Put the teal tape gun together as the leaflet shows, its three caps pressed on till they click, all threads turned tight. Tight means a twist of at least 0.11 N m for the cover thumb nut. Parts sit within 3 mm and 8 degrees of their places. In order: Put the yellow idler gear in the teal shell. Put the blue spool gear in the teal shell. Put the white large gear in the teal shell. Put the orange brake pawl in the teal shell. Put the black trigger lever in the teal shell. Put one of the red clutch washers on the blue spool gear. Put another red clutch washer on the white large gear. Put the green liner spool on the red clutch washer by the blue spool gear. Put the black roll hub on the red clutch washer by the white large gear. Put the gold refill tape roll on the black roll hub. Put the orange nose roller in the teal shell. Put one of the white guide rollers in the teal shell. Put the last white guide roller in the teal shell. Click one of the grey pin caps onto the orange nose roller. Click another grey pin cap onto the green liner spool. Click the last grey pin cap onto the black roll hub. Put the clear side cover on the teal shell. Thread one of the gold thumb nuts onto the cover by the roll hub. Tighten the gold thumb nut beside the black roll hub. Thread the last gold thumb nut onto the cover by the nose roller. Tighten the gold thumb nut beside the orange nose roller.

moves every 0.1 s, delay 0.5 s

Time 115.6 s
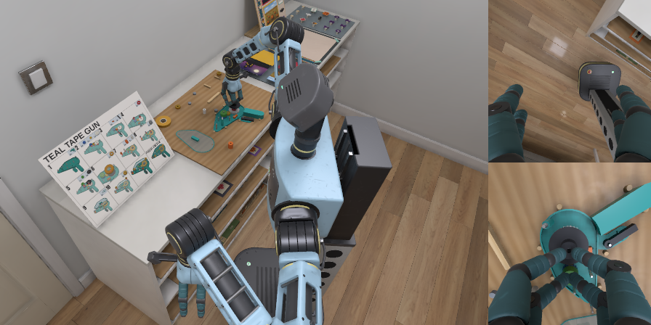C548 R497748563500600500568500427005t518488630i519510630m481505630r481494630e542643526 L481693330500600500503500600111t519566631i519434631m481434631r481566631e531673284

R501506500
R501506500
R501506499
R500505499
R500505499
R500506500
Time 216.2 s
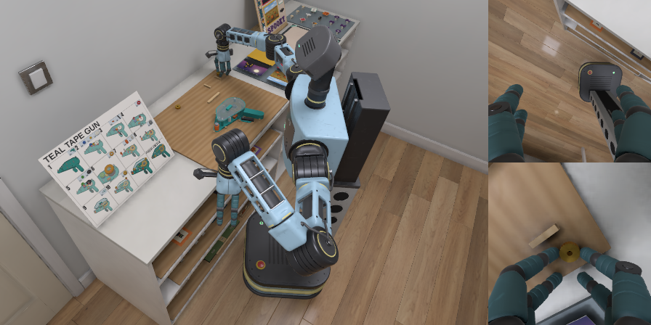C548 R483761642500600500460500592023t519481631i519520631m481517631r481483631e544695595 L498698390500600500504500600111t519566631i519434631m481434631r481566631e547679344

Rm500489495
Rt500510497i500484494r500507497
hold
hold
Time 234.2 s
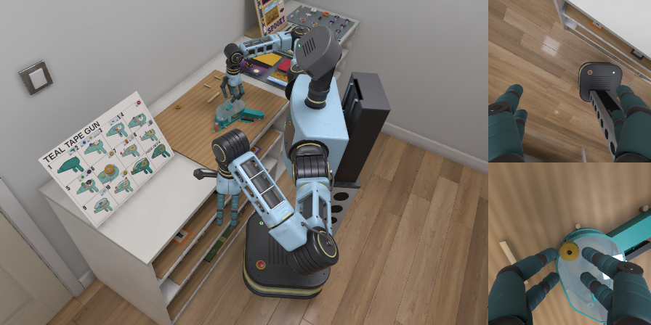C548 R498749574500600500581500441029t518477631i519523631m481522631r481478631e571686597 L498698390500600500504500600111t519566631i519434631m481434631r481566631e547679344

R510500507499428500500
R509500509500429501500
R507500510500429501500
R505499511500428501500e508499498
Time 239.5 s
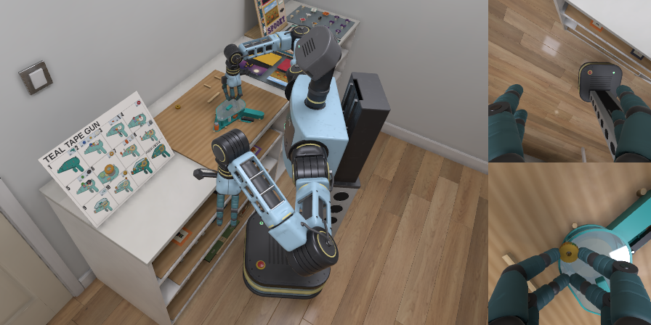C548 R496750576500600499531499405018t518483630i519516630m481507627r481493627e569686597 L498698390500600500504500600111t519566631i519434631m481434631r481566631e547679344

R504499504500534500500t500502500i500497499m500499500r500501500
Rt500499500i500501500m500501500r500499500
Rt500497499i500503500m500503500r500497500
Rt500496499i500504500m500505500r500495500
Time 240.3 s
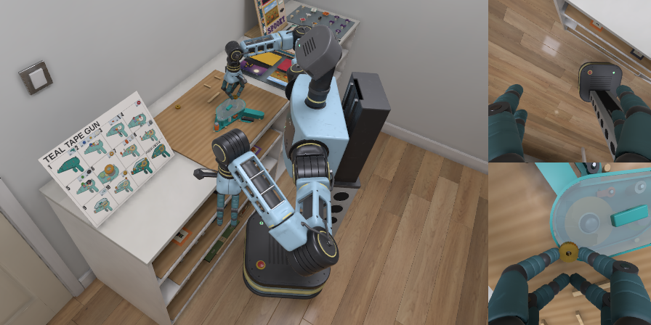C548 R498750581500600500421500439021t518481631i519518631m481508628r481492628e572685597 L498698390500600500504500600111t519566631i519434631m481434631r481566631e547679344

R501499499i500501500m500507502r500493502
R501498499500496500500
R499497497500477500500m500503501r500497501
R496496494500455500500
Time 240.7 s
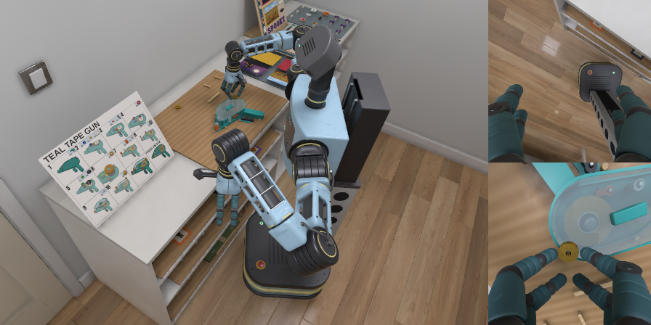C548 R498750581500600500421500439027t518478630i519521631m481514628r481486628e572685597 L498698390500600500504500600111t519566631i519434631m481434631r481566631e547679344

R495497491500438500500
R497498489500431501500
R499499488500429501500e496504501
R502499488500429500500
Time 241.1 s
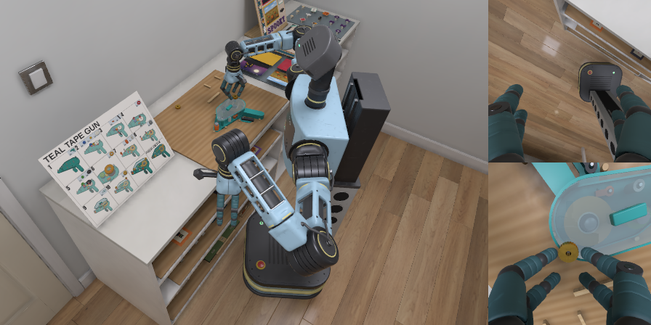C548 R498750581500600500423500437028t518478631i519522631m481521630r481479630e572685597 L498698390500600500504500600111t519566631i519434631m481434631r481566631e547679344

R504499489500429500500
R506500490500429500500
R508500491499428500500
R510500492500428500500
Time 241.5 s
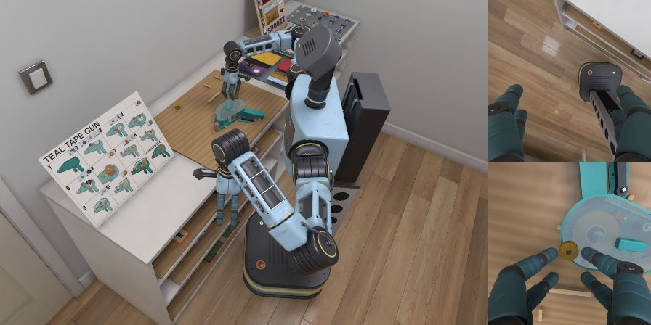C548 R496749578500600500480500402028t518478631i519522631m481522631r481477631e570686597 L498699390500600500504500600111t519566631i519434631m481434631r481566631e547679344

R511499494500428500500
R512499497500429501500e512500499
R513499499499429500500
R512499502499429500500
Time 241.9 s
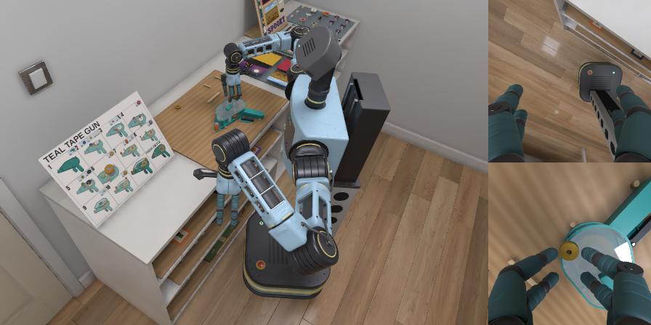C548 R497749575500600500559500419028t518478631i519522631m481522631r481477631e570686597 L498698390500600500504500600111t519566631i519434631m481434631r481566631e547679344

R512500504500428500500
R510500506500428500500
R509500508500428500500
R507499509500429500500e509498498
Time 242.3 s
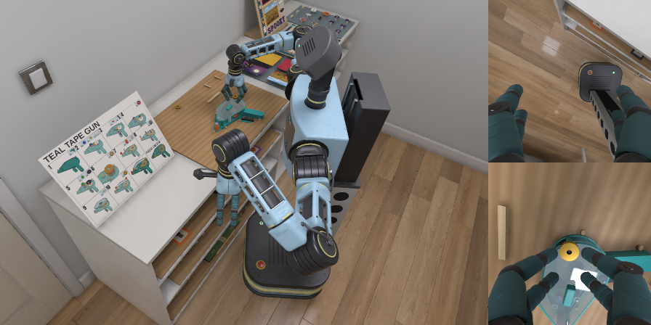C548 R501749573500600500599500489028t518478631i519522631m481522631r481477631e573685597 L498698390500600500504500600111t519566631i519434631m481434631r481566631e547679344

R506499511500429501500e510501498
R503500511500429501500
R501500511500428500500
R498500511500428500500
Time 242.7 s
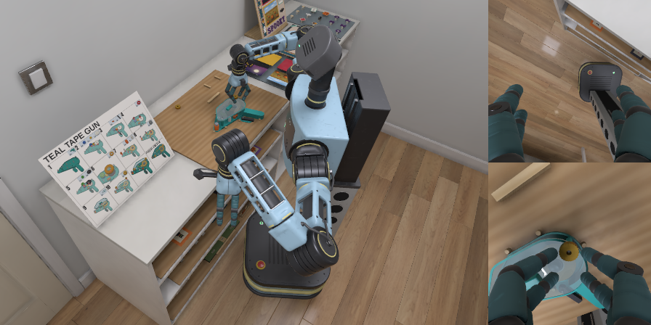C548 R504749574500600500575500566028t518478631i519522631m481522631r481477631e577684596 L498698390500600500504500600111t519566631i519434631m481434631r481566631e547679344

R496500510500428500500
R494501509500428500500
R493502507500428500500e494505502
R492503505500432500500
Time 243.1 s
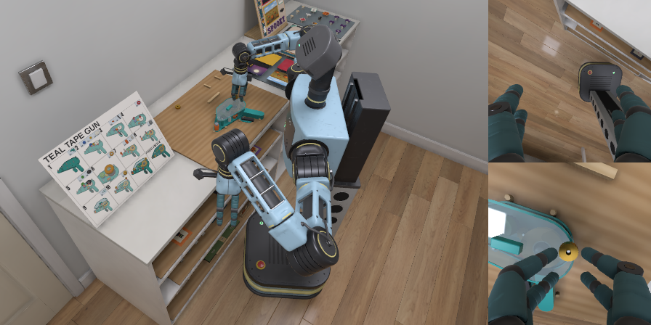C548 R505749578500600500502500600028t518478631i519522631m481522631r481477631e579684595 L498698390500600500504500600111t519566631i519434631m481434631r481566631e547679344

R494502503500452500500
R497500501500474500500
hold
hold
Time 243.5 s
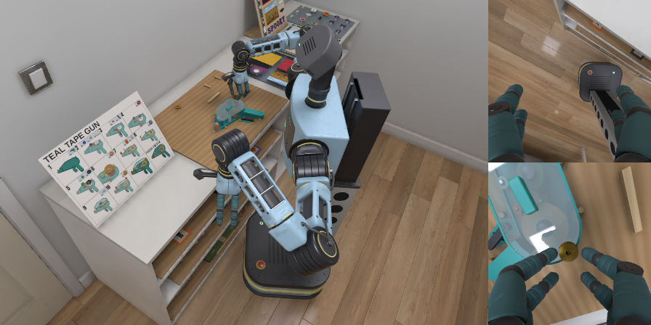C548 R504749581500600500427500568028t518478631i519522631m481522631r481477631e578684596 L498698390500600500504500600111t519566631i519434631m481434631r481566631e547679344

hold
R501500500
Rt501506500i500496500m500495500r500505500
hold
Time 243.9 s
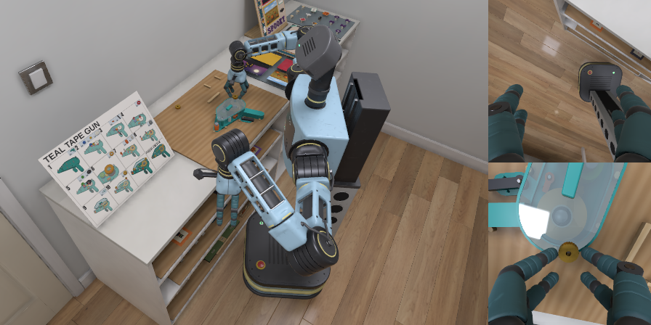C548 R502750582501600500403501523028t518478631i519522631m481522631r481477631e576685596 L498698390500600500504500600111t519566631i519434631m481434631r481566631e547679344

Rt500506500i500496500m500495500r500505500
Rt500500499i500501500m500495500r500505500
Rt500504499i500495499m500496499r500504499
Rt500507497i500490497m500492497r500508497
Rt500510496i500486495m500490495r500510495
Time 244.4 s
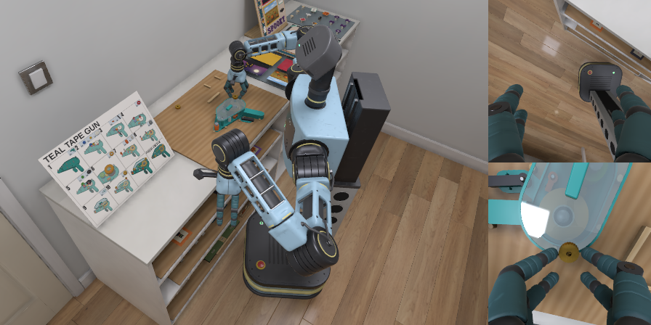C548 R502750582501600500402501522024t518480632i519521631m481520631r481479631e576685596 L498698390500600500504500600111t519566631i519434631m481434631r481566631e547679344

Rm500492496
Rt500509497i500486495m500494498r500506498
hold
R503499499500513500500m500498500
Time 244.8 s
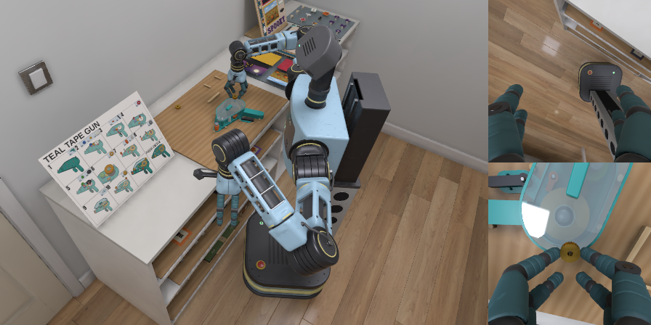C548 R502750582501600500402501522021t519483631i519519631m481515631r481485631e576685596 L498698390500600500504500600111t519566631i519434631m481434631r481566631e547679344

R506499498500536500500t500506499i500490497m500502501r500498501
R509500496500557500500t500504499i500494498m500505502r500495502
R510500494500568500500t500505499i500493498r500496501
R509500492500572500500t500506498i500492497m500501500r500499500
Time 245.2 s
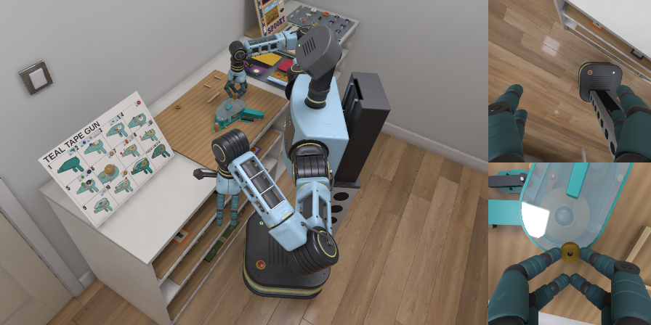C548 R502750582501600500402501522019t519484630i519518631m481507627r481493627e576685596 L498698390500600500504500600111t519566631i519434631m481434631r481566631e547679344

R507500490500573500500t500507498i500490497m500498499r500502499e505501499
R505500489500574500500t500508498i500489497m500497499r500503499
R502500489500574500500t500509497i500488496m500496498r500504498
R500500489500574500500t500510496i500487495m500496498r500504498
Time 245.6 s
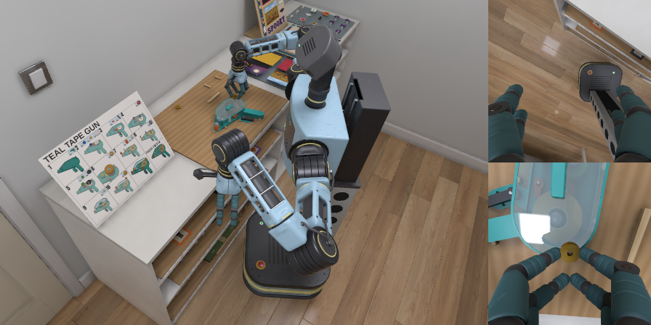C548 R504750581501600500420501560020t519483631i519519631m481509629r481491629e578684596 L498698390500600500504500600111t519566631i519434631m481434631r481566631e547679344

R497500490500574500500r500503499
R495500491500574500500e491504502
R494500492500574500500e489505502
R492499494500575500500e487506502
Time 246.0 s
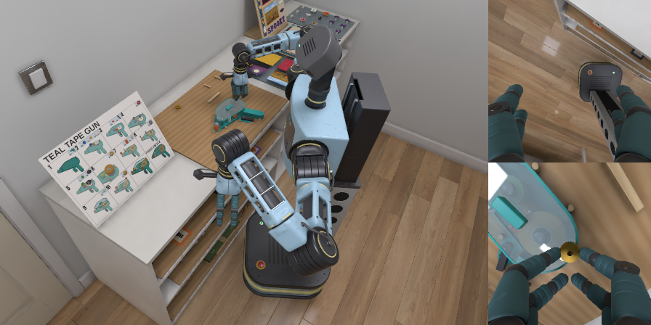C548 R505750578500600500492501600019t519483631i519518631m481509628r481491628e579684595 L498699390500600500504500600111t519566631i519434631m481434631r481566631e547679344

R491499496500575500500
R490500499500574499500
R491500501500574499500
R491500503500574499500
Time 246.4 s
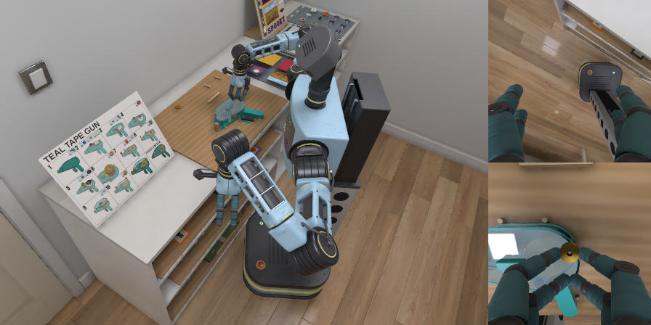C548 R504750574500600499570500572018t519483631i519518630m481507627r481493627e576684596 L498699390500600500504500600111t519566631i519434631m481434631r481566631e547679344

R492500505500574500500
R493500508501574500500
R494500509501574500500
R496500510500574499500
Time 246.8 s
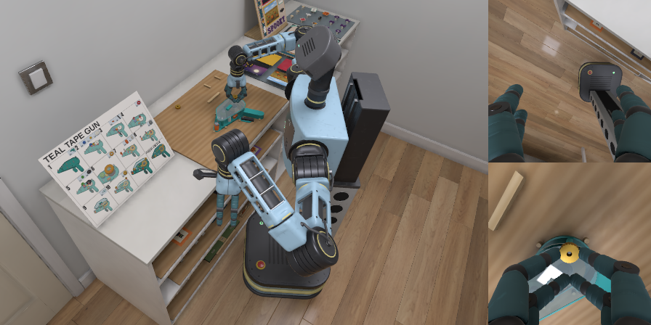C548 R500750573500600499600500494018t518483631i519518630m481507627r481493627e572685597 L498699390500600500504500600111t519566631i519434631m481434631r481566631e547679344

R498499511500574500500e499503501
R501499511500574500500e503503500
R503499511500574500500
R505500510500569500500
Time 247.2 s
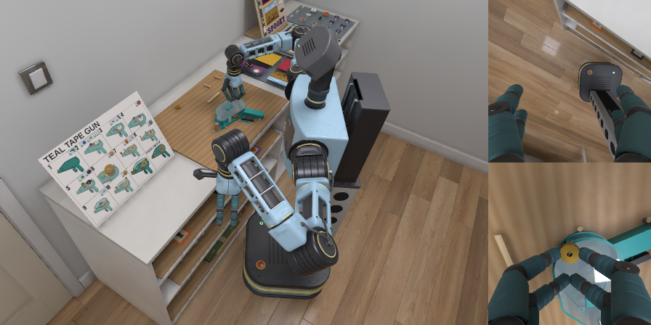C548 R497750575500600500561500420018t518483631i519518630m481507627r481493627e570686597 L498698390500600500504500600111t519566631i519434631m481434631r481566631e547679344

R505500507500559500500
R505499505500543500500t500505499i500493498m500499500r500501500
R503499502500525500500t499500500i500501500m500499500r500499500
Rt500498500i500502500m500502500r500498500
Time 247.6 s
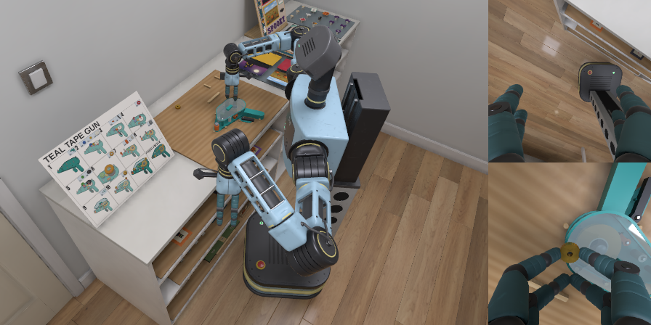C548 R497750579500600500479500402018t518483631i519518630m481507627r481493627e570686597 L498698390500600500504500600111t519566631i519434631m481434631r481566631e547679344

R501499500t500496500i500504500m500504500r500496500
Rt500496500i500504500m500505500r500496500
Ri500502500
Rt500499500i500499500m500507502r500493502
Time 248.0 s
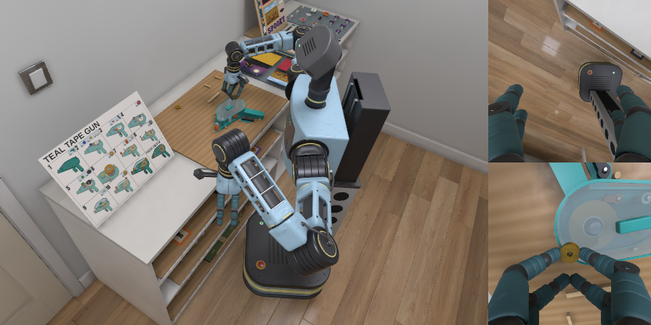C548 R498750581500600499425500434019t518483631i519518631m481507627r481493628e572685597 L498698390500600500504500600111t519566631i519434631m481434631r481566631e547679344

Ri500499500m500508503r500491503
Rm500508503r500491503
R501499500t500499500i500501501m500506502
R499498498500488500500i500501500m500504501r500496501
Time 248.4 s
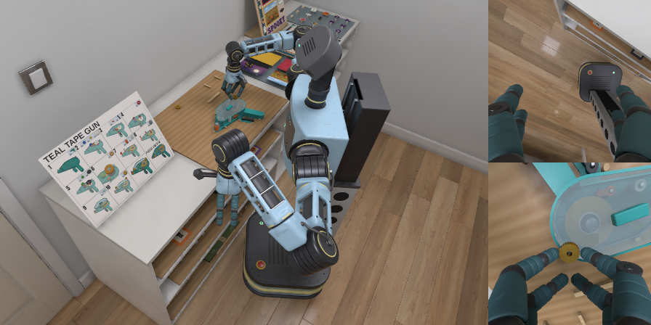C548 R498750581500600499421500438028t518479631i519522631m481511627r481489628e572685597 L498698390500600500504500600111t519566631i519434631m481434631r481566631e547679344

R497496496500466500500
R496496493500445500500
R496498491500434500500m500501500
R498499489500430501500
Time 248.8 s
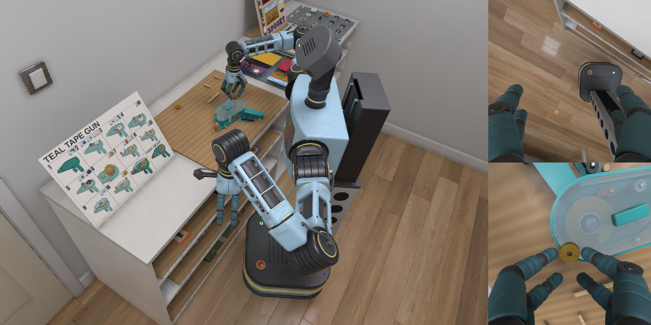C548 R498750581500600499421500438028t518478631i519522631m481519630r481481630e572685597 L498698390500600500504500600111t519566631i519434631m481434631r481566631e547679344

R500499488500429501500
R503499488500429501500e500503501
R505499489500429500500
R506500491500429500500
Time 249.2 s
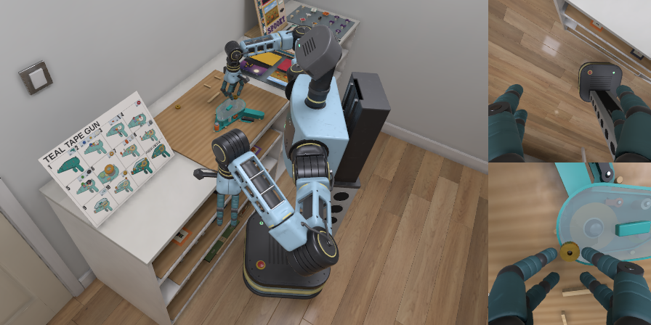C548 R497749580500600499452500412029t518477631i519523631m481522631r481478631e570686597 L498698390500600500504500600111t519566631i519434631m481434631r481566631e547679344

R508500492500429500500
R510500494500429500500
R511499496500429500500
R512499498500429500500e511499499
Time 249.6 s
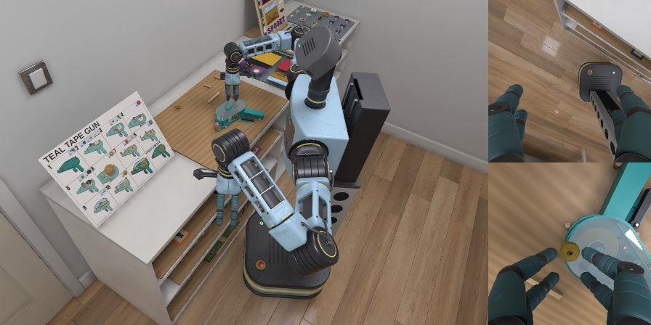C548 R497749576500600500532500405029t518477631i519523631m481522631r481478631e570686597 L498698390500600500504500600111t519566631i519434631m481434631r481566631e547679344

R512499500499429500500
R512499502499429500500
R511500504499429500500
R510500506500429501500
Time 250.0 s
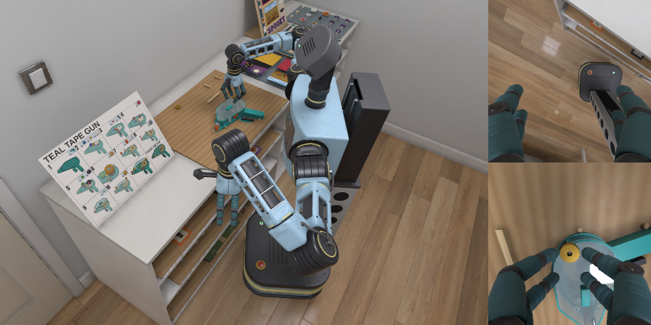C548 R499749573500600500591500459029t518477631i519523631m481522631r481478631e572685597 L498698390500600500504500600111t519566631i519434631m481434631r481566631e547679344

R508500508500429501500e512500498
R506499510500429501500
R504499511500429500500
R502500511500429500500
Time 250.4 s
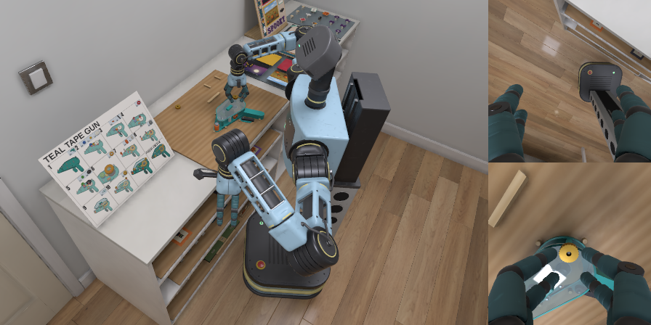C548 R503749574501600500592500539029t518477631i519523631m481522631r481478631e576684596 L498698390500600500504500600111t519566631i519434631m481434631r481566631e547679344

R500500510500429500500
R498500510500429500500
R496501509500429500500e497502501
R494502508500428501500e494503501
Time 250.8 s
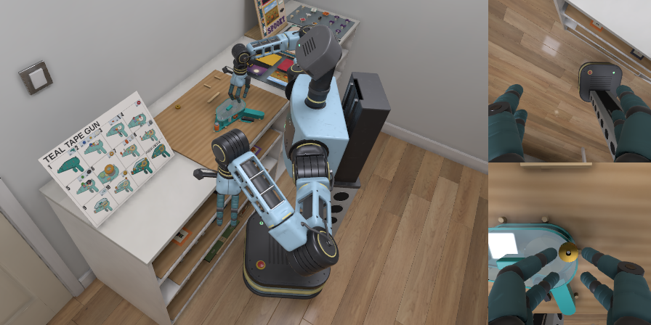C548 R505749576500600500534500594029t518477631i519523631m481522631r481478631e579684595 L498698390500600500504500600111t519566631i519434631m481434631r481566631e547679344

R492502507500428501500e494505502
R493502505500441500500
R496501503500463500500
R499500501
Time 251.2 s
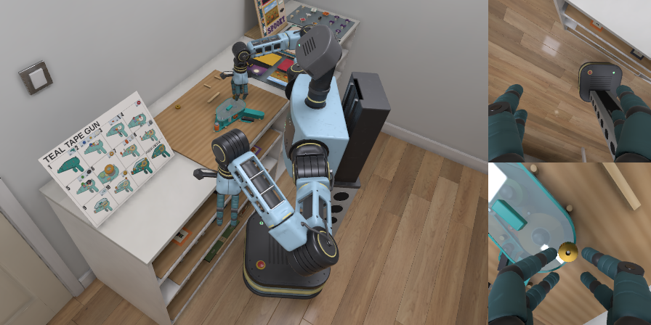C548 R505749580501600500454501589029t518477631i519523631m481522631r481478631e579683595 L498698390500600500504500600111t519566631i519434631m481434631r481566631e547679344

hold
hold
hold
Rt500505500i500496500m500495500r500505500
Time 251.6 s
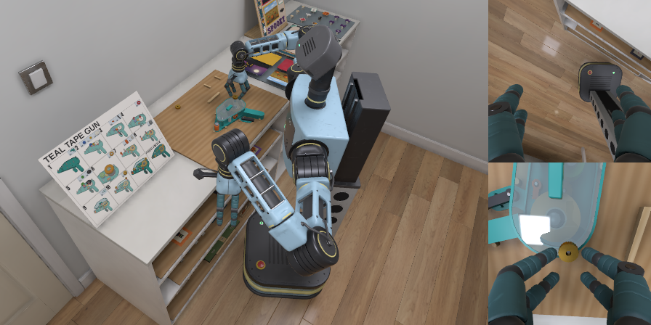C548 R502750582500600500405500532029t518477631i519523631m481522631r481478631e577685596 L498698390500600500504500600111t519566631i519434631m481434631r481566631e547679344

hold
Rt500505500i500496500r500505500
Rt501500500i500496500m500495500r500505500
Ri500496500r500505500
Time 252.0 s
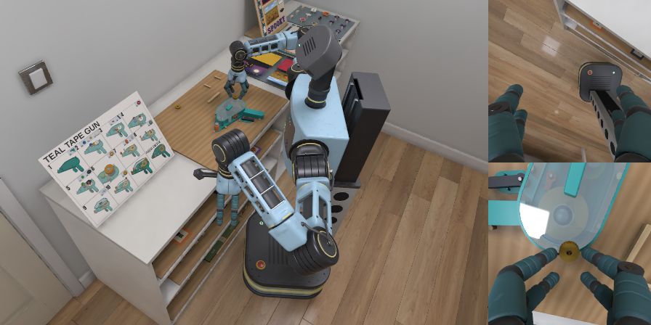C548 R502750582500600500403500524029t518477631i519523631m481522631r481478631e577685596 L498698390500600500504500600111t519566631i519434631m481434631r481566631e547679344

Ri500501500m500496500r500505500
Rm500495500r500505500
Rr500505500
Rm500495500r500505500
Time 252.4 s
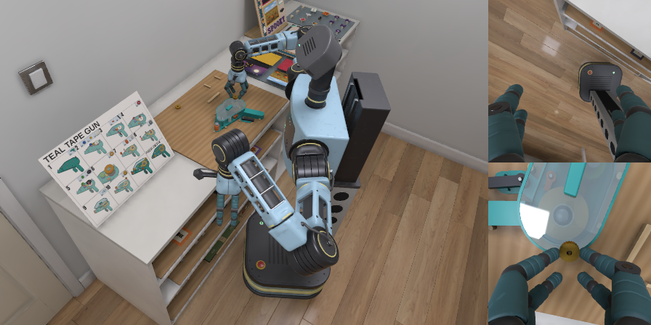C548 R502750582500600500403500524022t518481631i519519631m481517631r481484631e577685596 L498698390500600500504500600111t519566631i519434631m481434631r481566631e547679344

Rm500495500r500505500
Rm500495500r500505500
Rm500495500
Rt500506498i500492498m500493497r500507497
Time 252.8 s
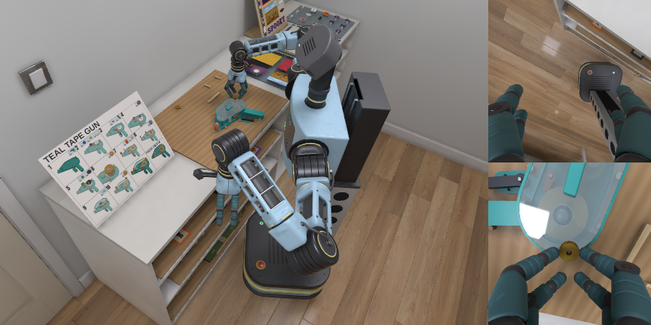C548 R502750582500600500403500524024t519480631i519520631m481512631r481489631e577685596 L498698390500600500504500600111t519566631i519434631m481434631r481566631e547679344

Rt500517493i500476490m500478487r500522486
Rt500525488i500465480m500467476r500533475
Rt500526487i500463477m500465473r500535472
Rm500466473
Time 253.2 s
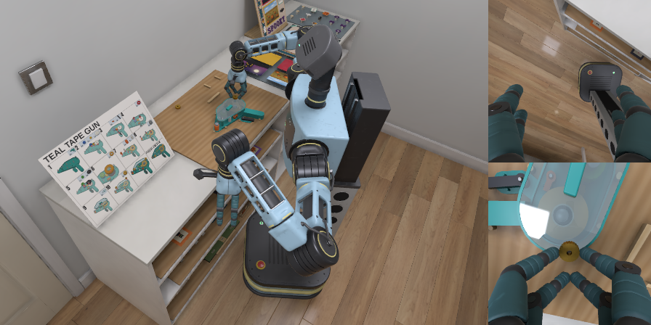C548 R502750582500600500403500524023t519480631i519520631m481507631r481494632e577685596 L498698390500600500504500600111t519566631i519434631m481434631r481566631e547679344

Rt500521490i500467481m500469477r500532477
Rt500522489i500465479m500468475r500533475
Rt500523488i500464477m500466473r500534473
R502498498500504500500
R505498497500524500500
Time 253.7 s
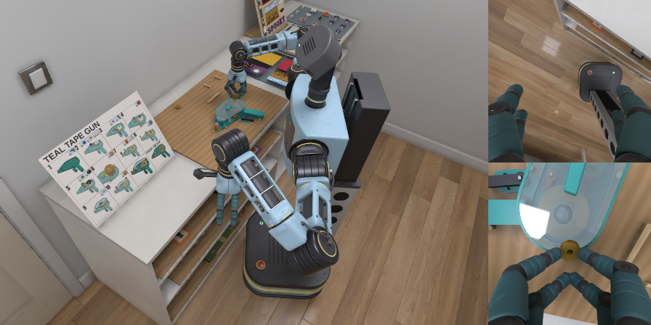C548 R502750583500600500403500524016t519485630i519516630m481505630r481496630e577685596 L498698390500600500504500600111t519566631i519434631m481434631r481566631e547679344

R508498495500547500500
R510499493500565500500
R509499491500572500500
R508499489500574500500e506501499
R505499487500575500500
R503499487500575500500
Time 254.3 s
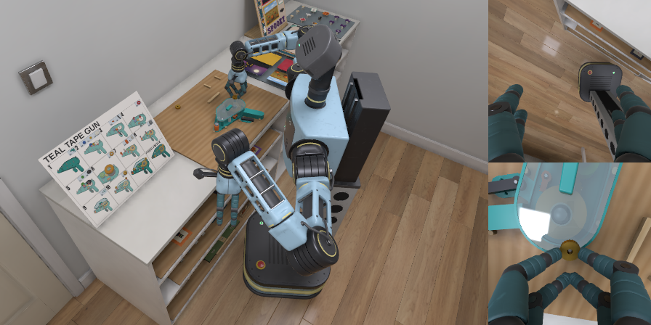C548 R503750582500600500411500545016t519485629i519516630m481505630r481496630e578684596 L498698390500600500504500600111t519566631i519434631m481434631r481566631e547679344

R500499487500575500500
R497499488500575500500
R494499490500575500500
R492499492500575500500e490506503
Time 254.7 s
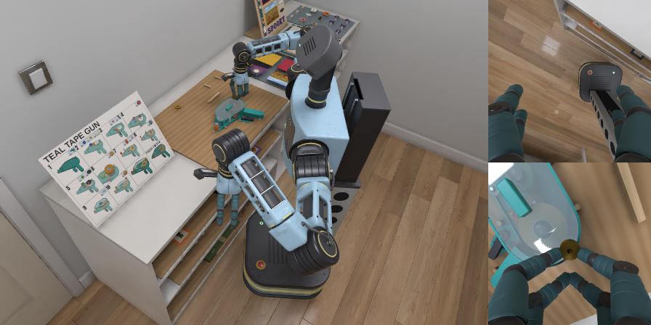C548 R506750579500600500474500597015t519485629i519516630m481505630r481496630e579684595 L498698390500600500504500600111t519566631i519434631m481434631r481566631e547679344

R490499494500575500500
R489499497500575500500
R488499499501576500500
R488499502501576500500
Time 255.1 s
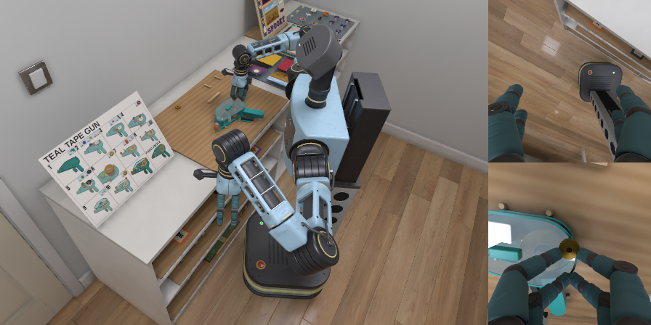C548 R505750574501600500557500582014t519485629i519515629m481505630r481496630e577684596 L498699390500600500504500600111t519566631i519434631m481434631r481566631e547679344

R489499505501576500500
R491500508501575500500
R493500510501575500500
R495500512500575499500
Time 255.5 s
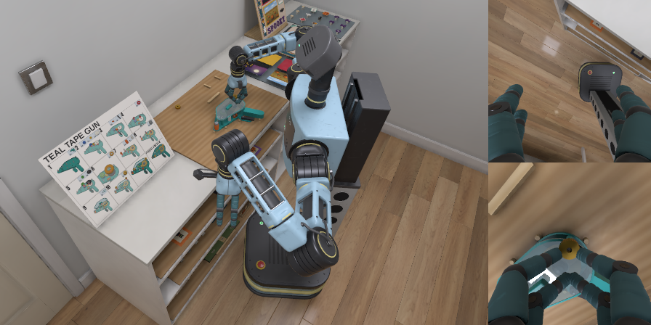C548 R501750572501600499600500510014t519485629i519515629m481505630r481496630e573685597 L498699390500600500504500600111t519566631i519434631m481434631r481566631e547679344

R497500513500574499500e496504501
R499499513500570499500
R502500512501563499500
R504500509501554499500
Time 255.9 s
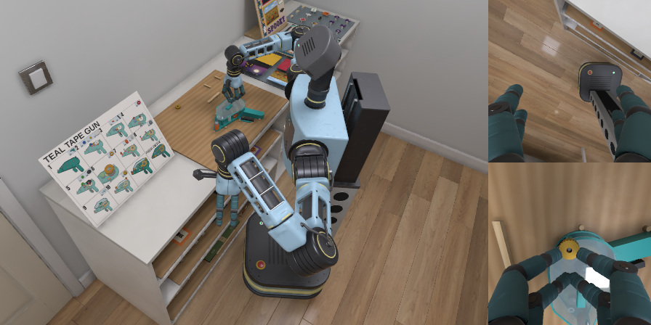C548 R497750573500600499571500430014t519485629i519515630m481505630r481496630e570686597 L498699390500600500504500600111t519566631i519434631m481434631r481566631e547679344

R505499507501545499500
R505499505500536500500
R505499503500527500500
R504499501500517500500
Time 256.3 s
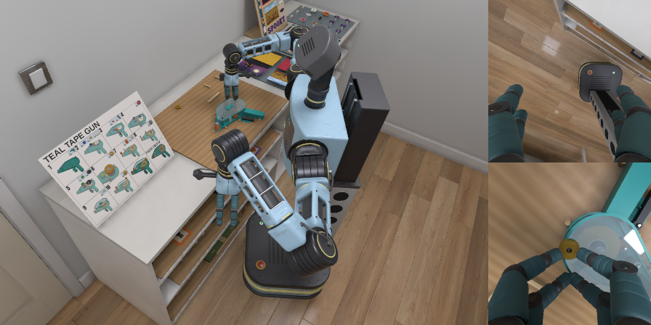C548 R495750577500600499498499400014t518485629i519515630m481505630r481496630e569686597 L498699390500600500504500600111t519566631i519434631m481434631r481566631e547679344

hold
hold
hold
hold
